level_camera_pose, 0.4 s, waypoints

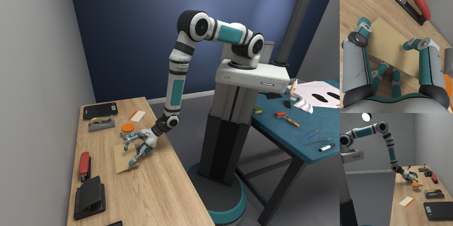R -169 618 610, -74 62 -28, -16 24 96, 113, tips 0 -90 147, 36 -12 144, 53 73 147, -8 11 149, -13 -4 150. Camera 1595, 1 53 84, 100 -3 0
R458655403426562472484524596113t500500500i500500500m500500500r500500500l500500500

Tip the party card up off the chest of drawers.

R466654405426562472484524596113
